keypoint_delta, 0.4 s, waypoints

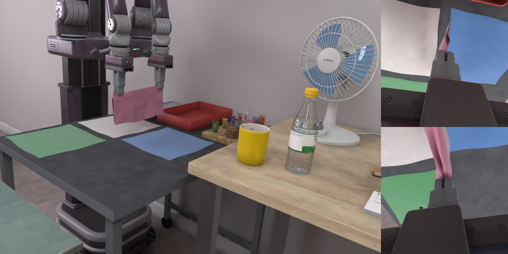R -237 238 1138, 0 100 0, 78 0 -63, 2. L -109 237 1291, 0 100 0, 77 0 -64, 2. Base. Camera 421, 2 30 95, 100 -7 0

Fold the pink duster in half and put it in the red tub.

R500499502504500497497500503 L500499502497501503504501497 B500500500
